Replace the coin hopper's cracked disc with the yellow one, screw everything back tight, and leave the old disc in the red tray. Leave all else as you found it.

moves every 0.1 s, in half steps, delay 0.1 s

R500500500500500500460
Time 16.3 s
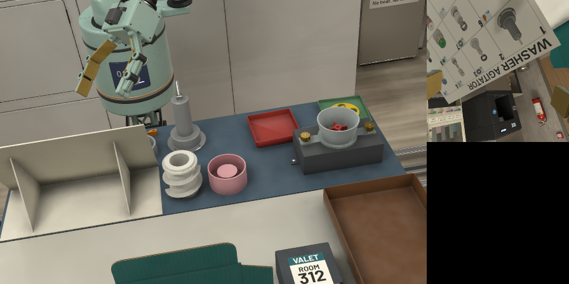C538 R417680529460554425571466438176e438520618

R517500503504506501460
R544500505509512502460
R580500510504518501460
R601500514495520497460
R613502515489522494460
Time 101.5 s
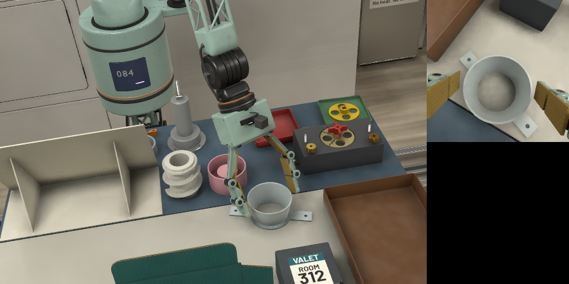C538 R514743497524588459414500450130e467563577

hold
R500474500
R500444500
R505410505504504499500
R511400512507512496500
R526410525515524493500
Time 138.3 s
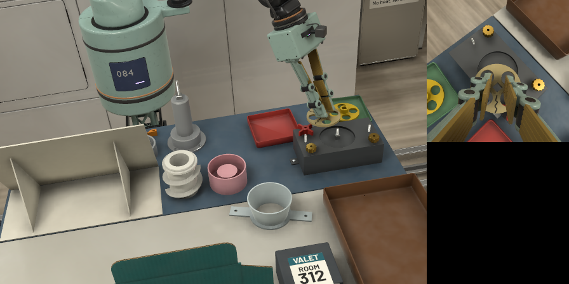C538 R550721560532591473434500425023e482539619

R407500574
R405502575
R411508572503502504500
R419518564
R444544544
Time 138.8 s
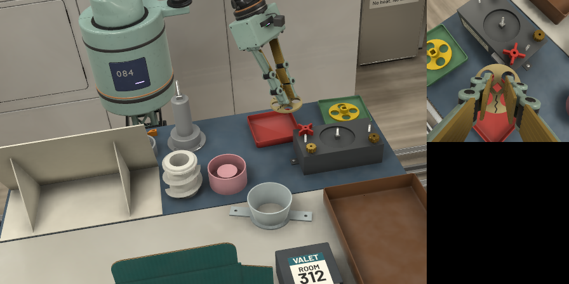C538 R527722578532591472434500425023e475532624

R468572525
R489580508
R496566503
R498536500
R500516500
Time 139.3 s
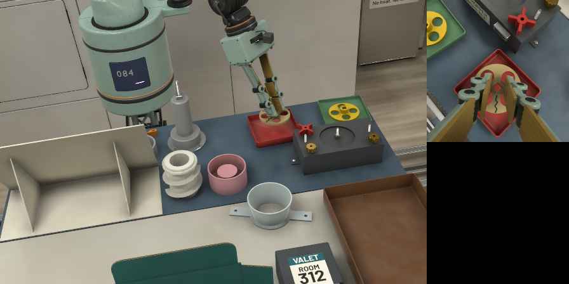C538 R523737582531591473434500425023e485543615

hold
hold
R496520499
R489538498
R493550497
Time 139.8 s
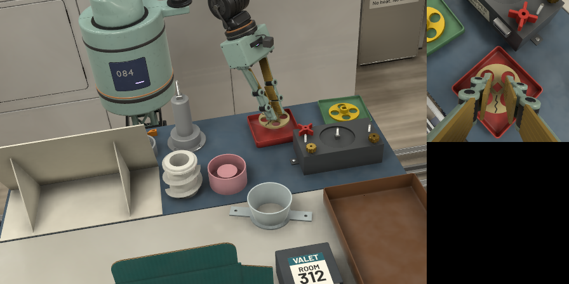C538 R522741582530591473434500425023e488547612

R496546501
R500530502
R500514500500500500517
hold
hold
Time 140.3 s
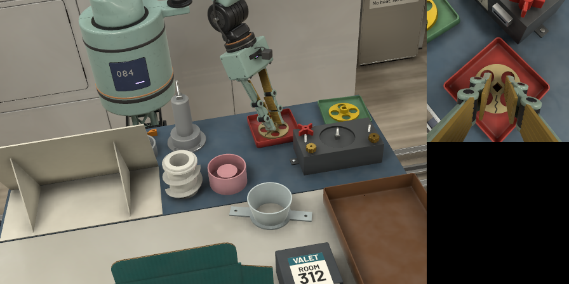C538 R522748582531591473434500425037e492553608

R500502500
hold
hold
R500476500
R502450500
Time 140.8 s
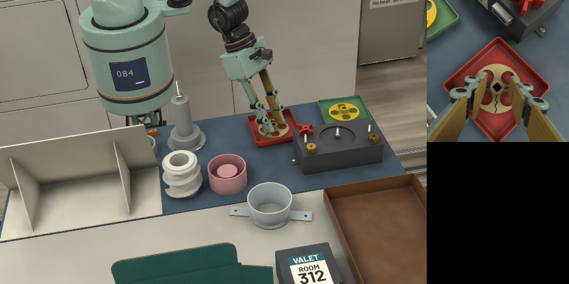C538 R522747582530591473434500425040e491552609

R513434503501494504500
R530440508502486508504
R562462516503472516500
R586484523504462522500
R592504522504460522500
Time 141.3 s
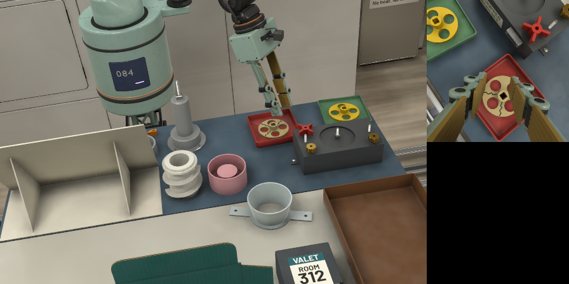C538 R533735584525595480448496415044e487541621

R580506520504464518500
R572506520503466516500
R586510523506462517500
R607512533506454519500
R615510533508450521500
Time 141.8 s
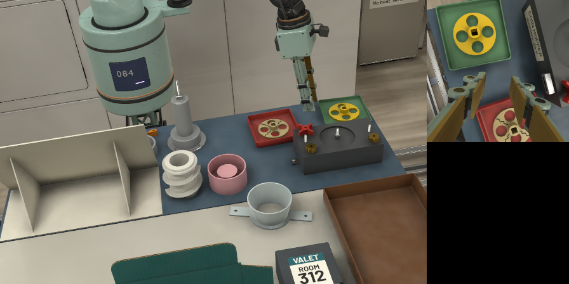C538 R555737590513599491482494402044e500548626

R615510531508450521500
R595510525510458516500
R571510518508470511500
R539504510505484503500
R515502505502494498500
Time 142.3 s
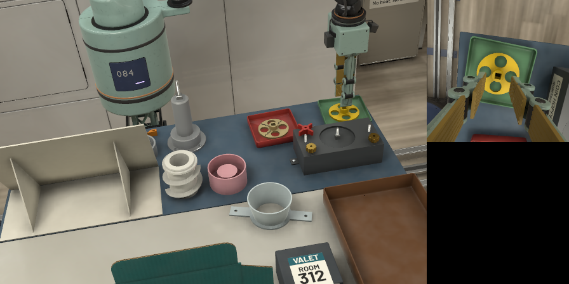C538 R577739595498600500515500401044e515561629

hold
hold
R495520497
R493538497500500498500
R496550499
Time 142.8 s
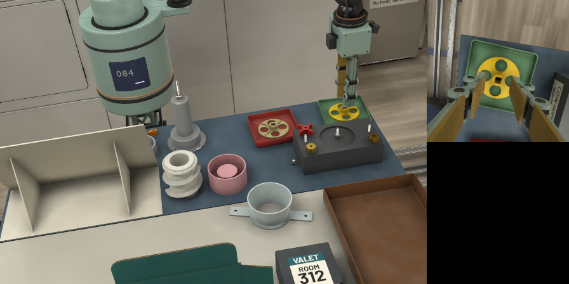C538 R577743595500600500515500401044e516563628

R498542500
R498528500
R500516500
R500502500
R500500500500500500490
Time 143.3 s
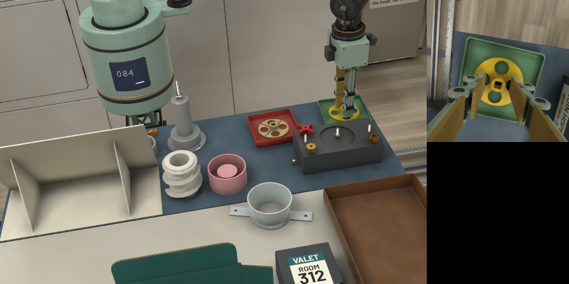C538 R576749595500600500515500401044e518567627

R500500500500500500468
R500500500
hold
hold
hold
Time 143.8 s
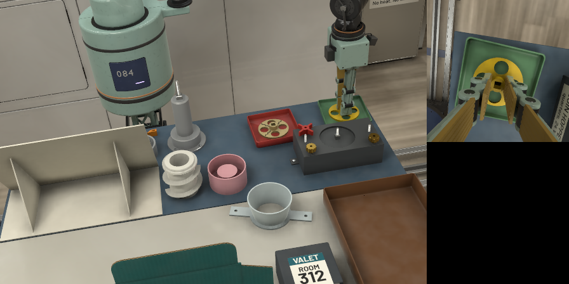C538 R576749595500600500515500401022e518567626

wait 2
R500472500500496500500
R500442500500494500500
R498406498500490500500
R498394490500488500500
R492402469502490502500
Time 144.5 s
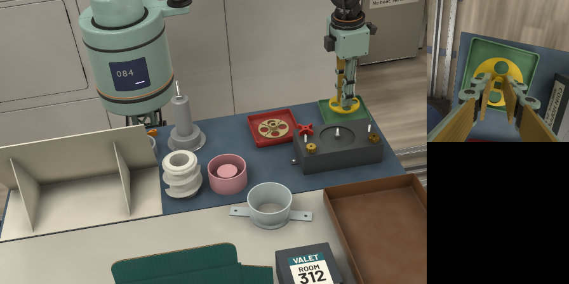C538 R576736595501600499521499402022e510556630

R486424442502494502500
R477462409
R470484386500500502500
R465498372
R465502372498502500500
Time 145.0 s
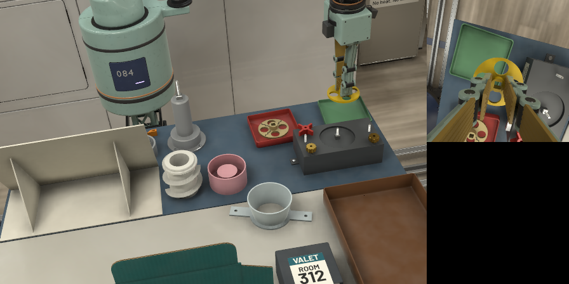C538 R571722575500600501524501403022e501554619

R469502382
R473504397
R481512428496502501500
R489518457
R496514482
